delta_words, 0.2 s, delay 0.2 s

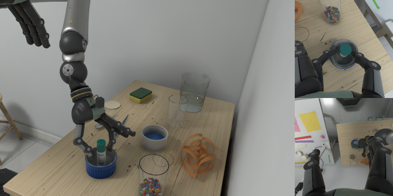R -268 157 489, 0 100 0, 38 0 93, 126, tips 0 -75 145, 23 74 147, 0 74 147, -23 74 147. L -93 447 533, 41 76 -51, -78 0 -63, 36, tips 0 28 145, 23 -101 131, 0 -26 147, -23 -103 129. Camera 514, 4 46 89, 100 -8 0

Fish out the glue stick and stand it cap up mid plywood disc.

R tipaway 0 L left 7 up 23 away 9 open 9t500505500i500497497m500494500r500500500
